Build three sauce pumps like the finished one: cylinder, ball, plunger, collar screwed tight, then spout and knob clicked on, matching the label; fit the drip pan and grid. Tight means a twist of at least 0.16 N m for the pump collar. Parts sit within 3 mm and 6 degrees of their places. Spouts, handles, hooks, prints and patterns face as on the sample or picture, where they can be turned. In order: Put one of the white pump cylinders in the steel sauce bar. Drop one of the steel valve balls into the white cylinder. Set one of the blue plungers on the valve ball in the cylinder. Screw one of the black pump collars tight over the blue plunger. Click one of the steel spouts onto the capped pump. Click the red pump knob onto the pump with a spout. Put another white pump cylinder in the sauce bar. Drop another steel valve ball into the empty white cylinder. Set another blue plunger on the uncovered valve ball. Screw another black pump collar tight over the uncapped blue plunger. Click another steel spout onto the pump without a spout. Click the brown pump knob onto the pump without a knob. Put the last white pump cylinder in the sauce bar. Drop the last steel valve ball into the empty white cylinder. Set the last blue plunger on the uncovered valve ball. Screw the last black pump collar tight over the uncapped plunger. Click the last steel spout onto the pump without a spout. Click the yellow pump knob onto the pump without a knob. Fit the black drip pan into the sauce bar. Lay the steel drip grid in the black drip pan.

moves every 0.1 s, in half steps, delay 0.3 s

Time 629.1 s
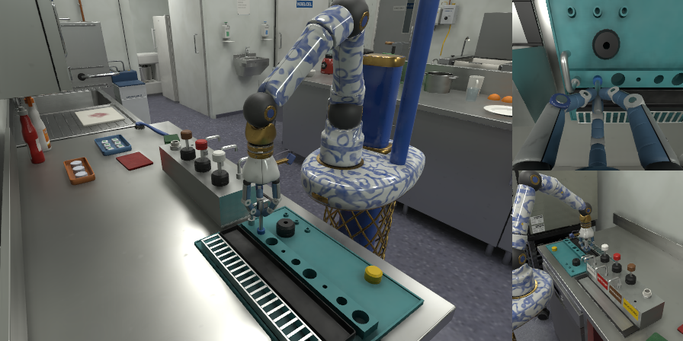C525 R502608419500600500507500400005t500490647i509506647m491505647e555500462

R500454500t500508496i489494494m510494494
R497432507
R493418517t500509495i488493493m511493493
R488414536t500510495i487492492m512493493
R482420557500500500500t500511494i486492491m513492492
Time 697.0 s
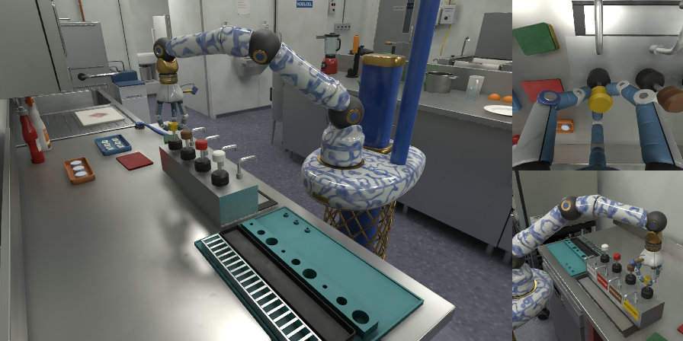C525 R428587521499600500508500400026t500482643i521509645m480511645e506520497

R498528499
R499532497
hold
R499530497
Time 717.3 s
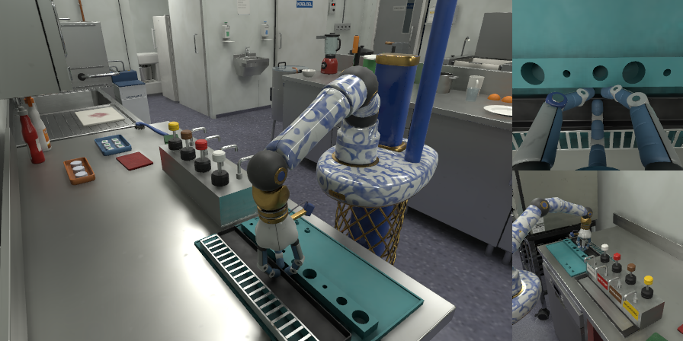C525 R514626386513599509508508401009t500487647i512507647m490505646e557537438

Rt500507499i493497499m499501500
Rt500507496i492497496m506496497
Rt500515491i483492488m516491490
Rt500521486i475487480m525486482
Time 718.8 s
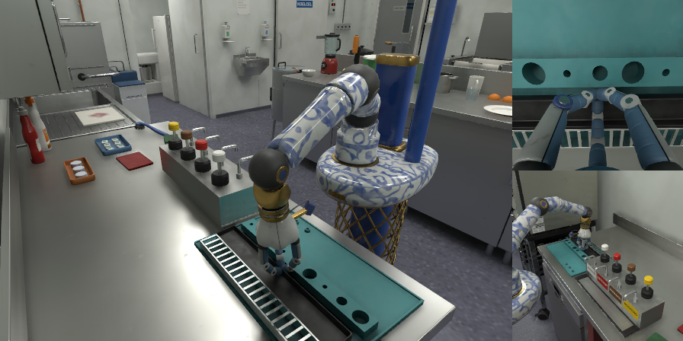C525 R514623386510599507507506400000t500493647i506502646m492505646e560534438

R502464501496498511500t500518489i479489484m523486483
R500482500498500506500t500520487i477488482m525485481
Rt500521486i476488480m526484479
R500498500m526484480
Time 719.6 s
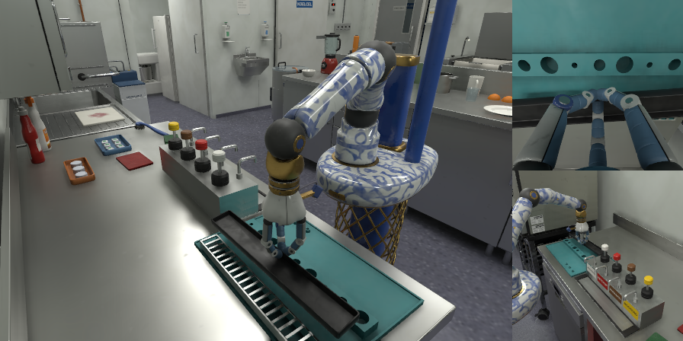C525 R514613386500600500508500400000t500493646i506502645m492505646e567524442

R541500531498502499500
R565500547
R582500558500502500500e561440537
R589502563500504500500e562442544
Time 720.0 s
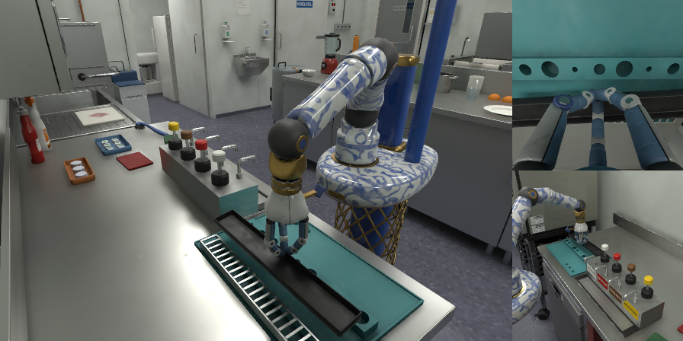C525 R518614389500600500507500400000t500493646i506502645m492505646e570520444

R591502564e554446549
R588502565501502498500e548450553
R586502566499502497500e540454557
R567502576501502498500e528458560
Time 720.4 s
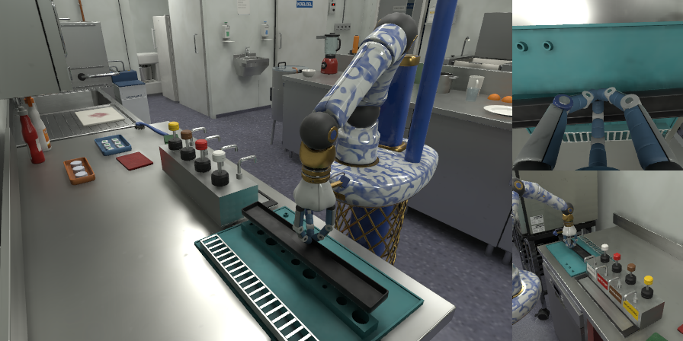C525 R536614403500600498505498400000t500493646i506502645m492505646e583507454

R540502589501504498500e513462561
R502502593501502498500
R469504595
R450504594
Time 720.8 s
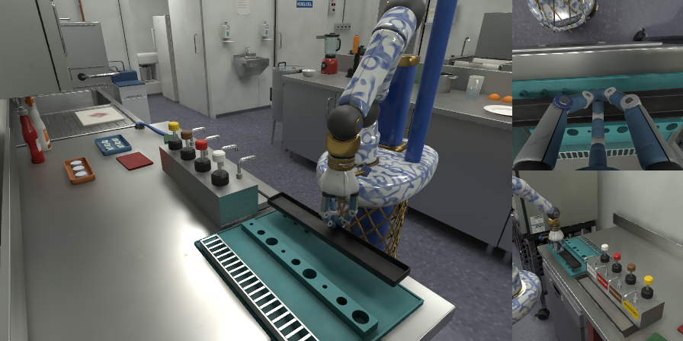C525 R550615419501600497503497400000t500493646i506502645m492505646e589498467

R444502592
R442502591i476488481
R442504591
R442504591
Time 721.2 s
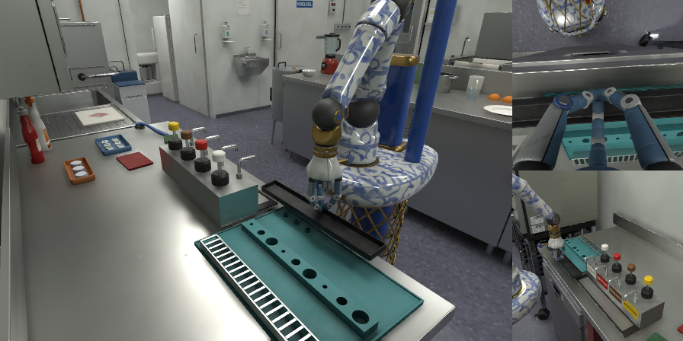C525 R541616440502600497502497400000t500493646i506502645m492505646e582493477

R441502591e471498514
R441502591e470500510
R439504590501500503500e464504509
R437504589e460506508
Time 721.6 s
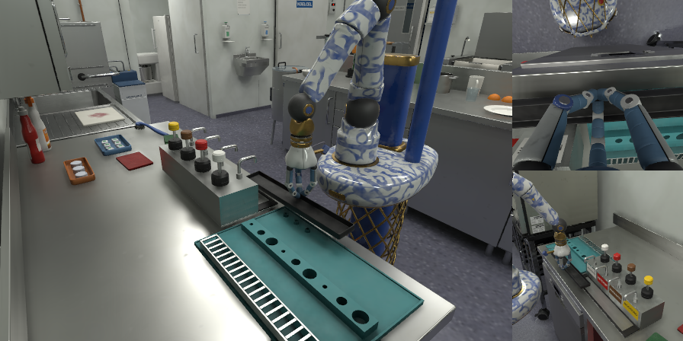C525 R528617459502600497502497400000t500493646i506502645m492505646e575492482

R437502589e455510506
R435502588e451512504
R436502586e447516505
R435502588e443518508
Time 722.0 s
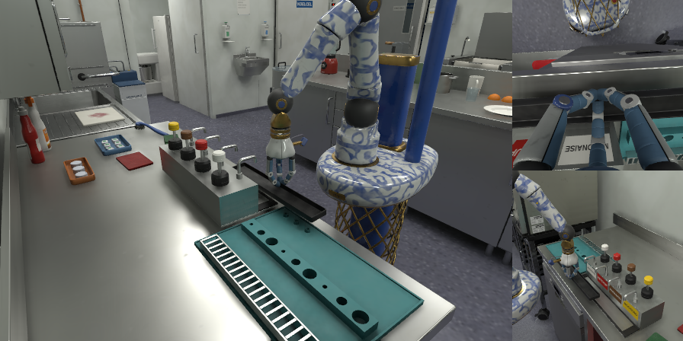C525 R515617479502600497503497400000t500493646i506502645m492505646e567493484

R435502588e442520511
R434500586e441522513
R439500579e444524517
R450500562e455520515
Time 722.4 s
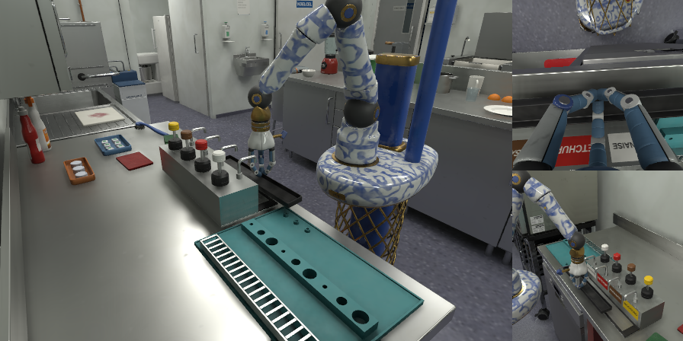C525 R501618498502600498503498400000t500493646i506502645m492505646e554497486

R466498542e470514510
R483498521
hold
hold
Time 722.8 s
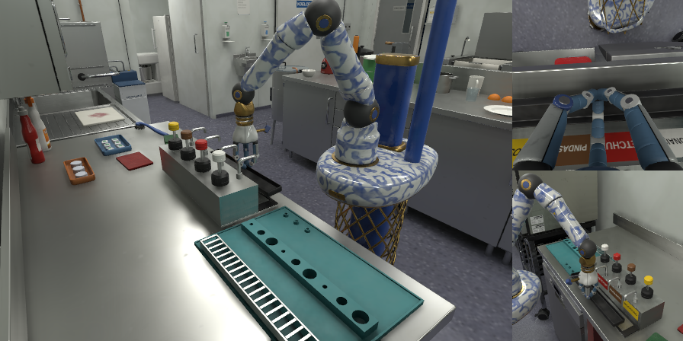C525 R490618512502600498503498400000t500493646i506502645m492505646e544501489

R501498498499500502500
hold
R500498500
hold
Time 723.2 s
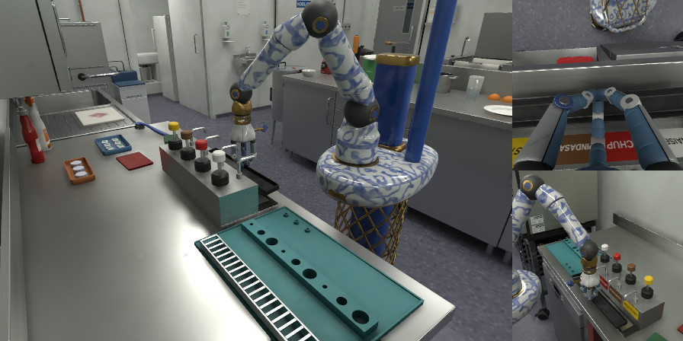C525 R489618512501600498503498400000t500493646i506502645m492505646e543501489

hold
R483508493499502502500
R469516486499504504500
R467520485498502506500
R477520489499502504500
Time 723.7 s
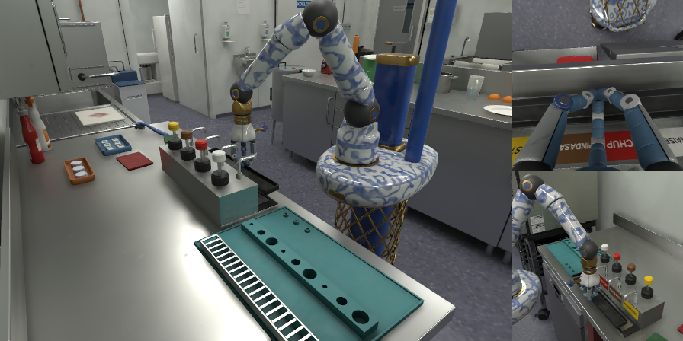C525 R488619512501600498502498400000t500493646i506502645m492505646e543502489

R486518492
R494514493
R497508490499500502500
R498504488
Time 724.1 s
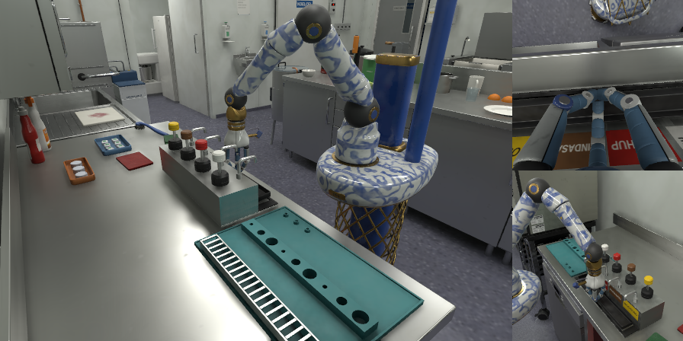C525 R482624509499600497501497400000t500493646i506502645m492505646e538505488

R499502491499500504500
R501502498495500507500m525484480
R503502503495500507500
R504502506495500507500
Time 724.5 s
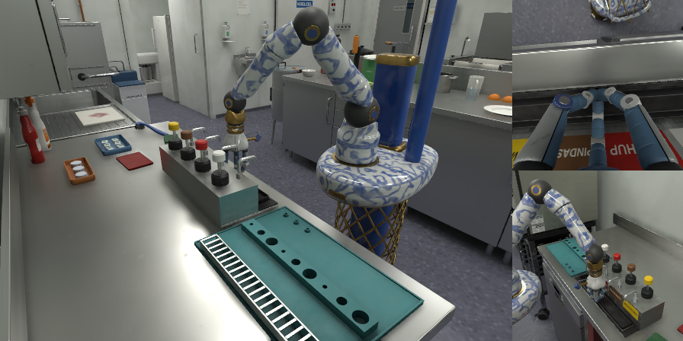C525 R482625507497600496501496400000t500493646i506501645m492505646e538506487

hold
Rt500520487
hold
hold
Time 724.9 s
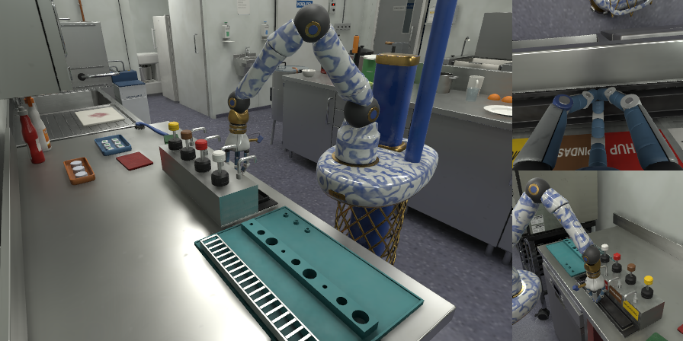C525 R482625508493600493501493400000t500494646i506502645m492505646e539504490

R502500501
R500496500t500516491i481490486m520487486
Rt500506497i493497496m507495496
Rt500499500i500501500m499500500
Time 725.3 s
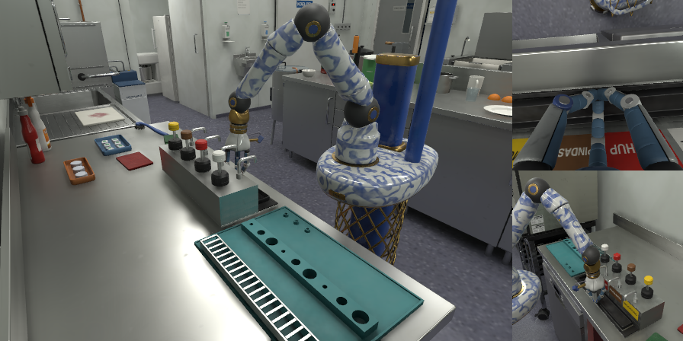C525 R482625508493600493501493400000t500493646i506502645m492505646e539504490

Ri501501500m499501500
Rt500499499i501501499m499501499
Rt500498499i502501499m499501499
Rt500495499i505503500m496502499
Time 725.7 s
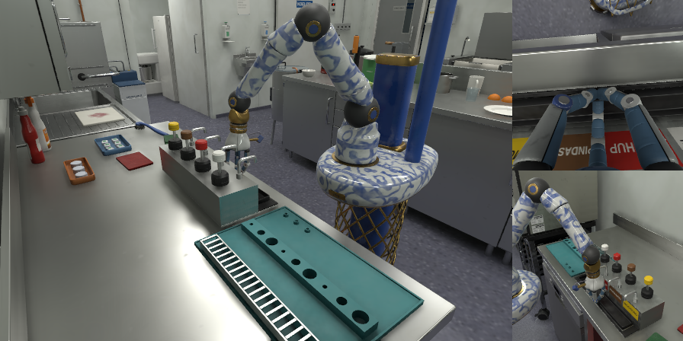C525 R482625508493600493501493400003t500491647i508502646m490507647e539504490

Rt500494500i505504501m495502500
Rm496501500
Ri502503501m499500501
Rm500499500
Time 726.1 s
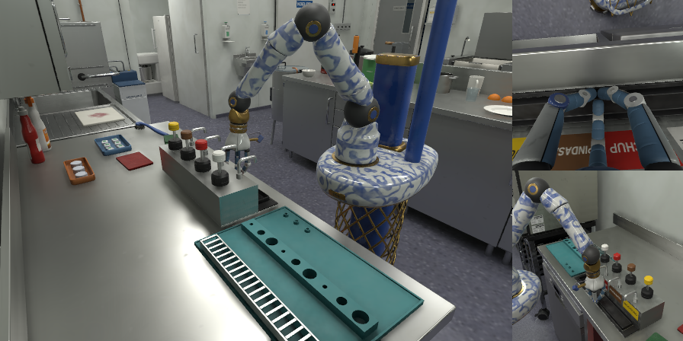C525 R482625508493600493501493400011t500487646i511505646m487508646e539504490

Ri501501500m501499500
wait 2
R502482501
R502466501
R502454501
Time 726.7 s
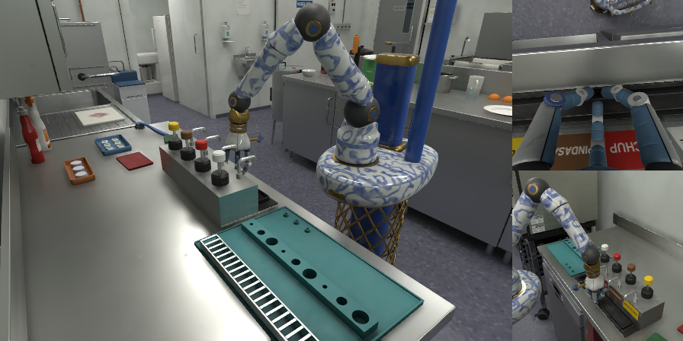C525 R482625508493600493501493400015t500485646i514508646m486508647e539504490

R505454504500498500500
R525466514498498499500
R544480519e535478514
R557492503e542478508
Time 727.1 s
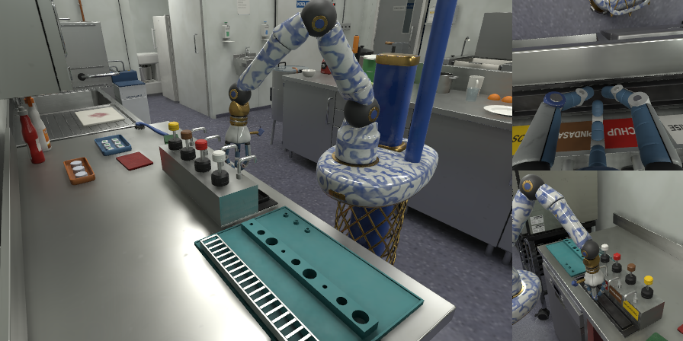C525 R483616508493599493501493400015t500485646i514508646m486508647e545500491

R562498473500498500500e548476504
R562500441e555476498
R559500420499498497500e556480494
R557500411e553484495
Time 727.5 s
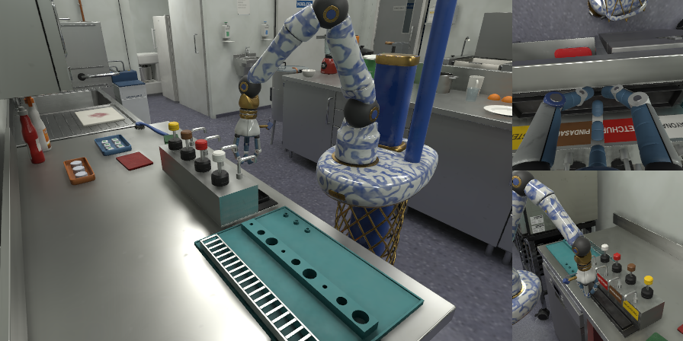C525 R494614508493599492502492400015t500485646i514508646m486508647e554494494

R557500411498498499500e550486498
R556498412
R553498409498498499500
R546500406
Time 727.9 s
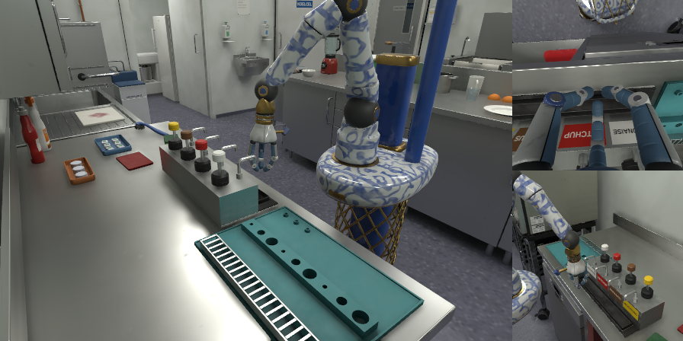C525 R507614490493599491503492400015t500485646i514508646m486508647e566491493

R540500404m501500500
R532500398496498499500
R521500397
R509500396
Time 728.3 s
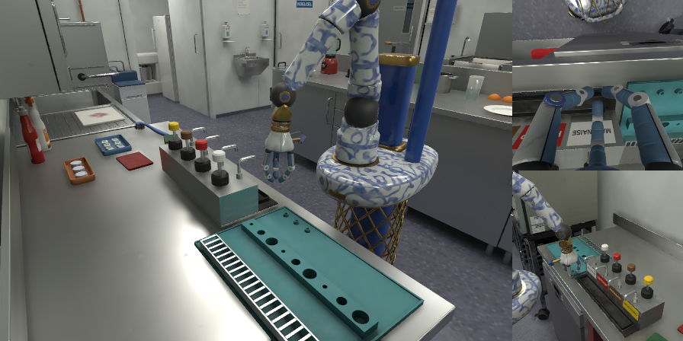C525 R517614470493599491504491400015t500485646i514508646m486508647e573489491

R501502395498498499500
R490502395496498499500e499526433
R481502396
R477502396
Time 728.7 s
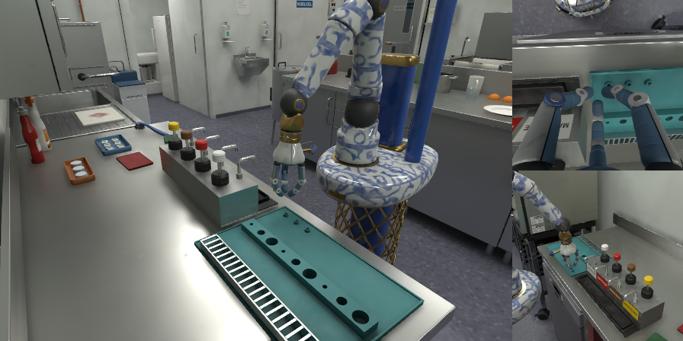C525 R521614447493599490505491401015t500485646i514508646m487508647e574492481

R471502398497498501500
R469502398
R470504396496498500500
R469504398
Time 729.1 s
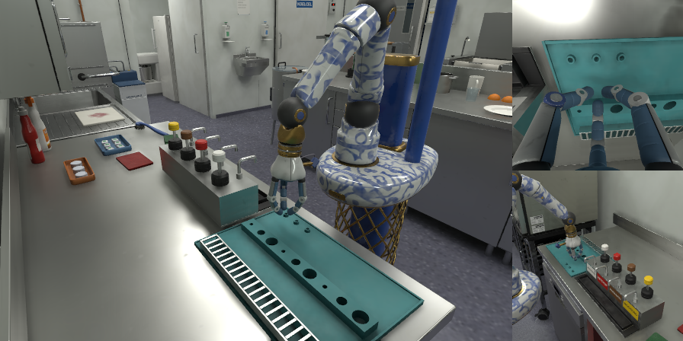C525 R517615424494599489506490401015t500485646i514508646m487508647e573500466

R469502398
R469502398
R469502398496498500500e480562447
R470502402
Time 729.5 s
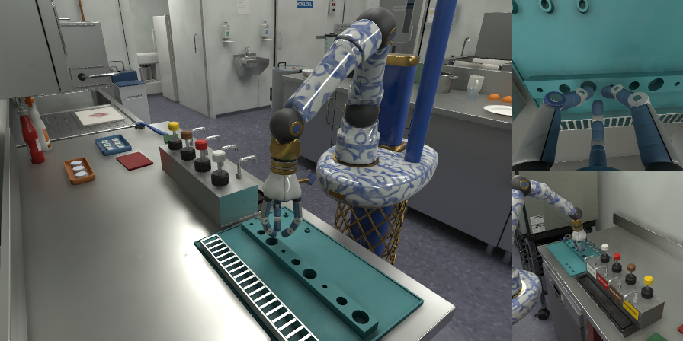C525 R512615402494599489507489401015t500485646i514508646m487508647e569510453

R473504412
R477510437
R486514464
R493510486
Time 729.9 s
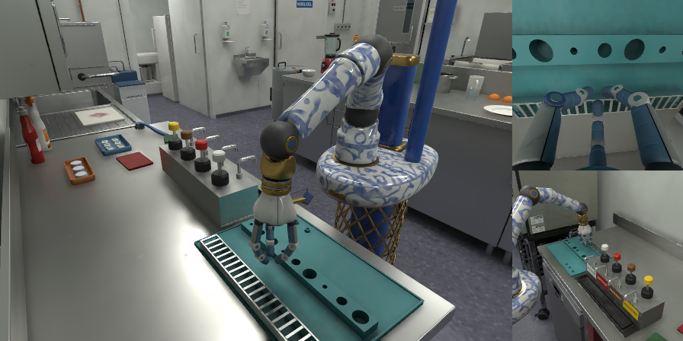C525 R507616381494599488508488401015t500485646i514508646m487508647e564525443

hold
R497500501497500501500
R497498501
hold
